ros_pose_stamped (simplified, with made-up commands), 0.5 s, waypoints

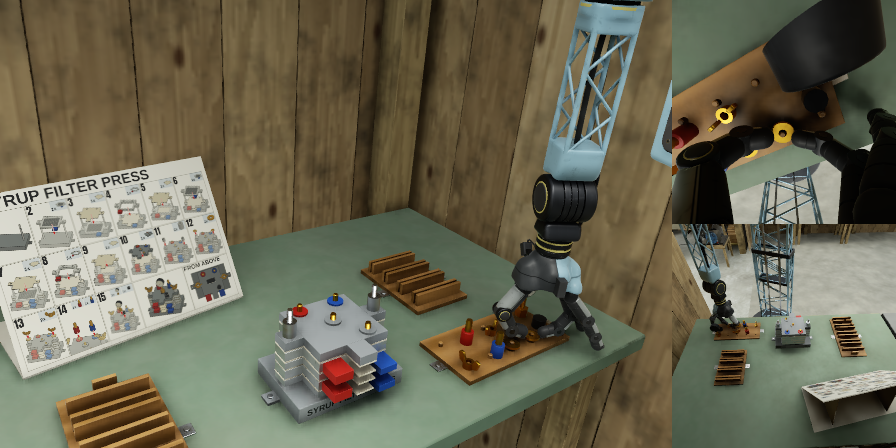R 615 -2 873, 0 0 -100, -10 -99 0, 20, tips 0 -24 158, 30 111 167, 0 19 160, -30 112 167. Base. Camera -208 553 1481, 90 -18 -40, -17 -98 6
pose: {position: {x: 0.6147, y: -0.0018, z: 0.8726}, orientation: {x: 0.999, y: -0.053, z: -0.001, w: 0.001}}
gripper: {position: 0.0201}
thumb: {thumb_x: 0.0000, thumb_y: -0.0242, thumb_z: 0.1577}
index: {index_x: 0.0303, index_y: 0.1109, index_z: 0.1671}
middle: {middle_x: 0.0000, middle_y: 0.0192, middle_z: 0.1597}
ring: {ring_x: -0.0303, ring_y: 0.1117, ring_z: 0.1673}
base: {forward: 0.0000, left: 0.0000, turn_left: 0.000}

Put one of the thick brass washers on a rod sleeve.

pose: {position: {x: 0.6146, y: -0.0015, z: 0.9050}, orientation: {x: 0.999, y: -0.053, z: -0.001, w: 0.001}}
gripper: {position: 0.0052}
thumb: {thumb_x: 0.0000, thumb_y: -0.0219, thumb_z: 0.1565}
index: {index_x: 0.0303, index_y: 0.1004, index_z: 0.1735}
middle: {middle_x: 0.0000, middle_y: 0.0150, middle_z: 0.1578}
ring: {ring_x: -0.0303, ring_y: 0.1023, ring_z: 0.1730}
base: {forward: -0.0001, left: 0.0000, turn_left: 0.000}
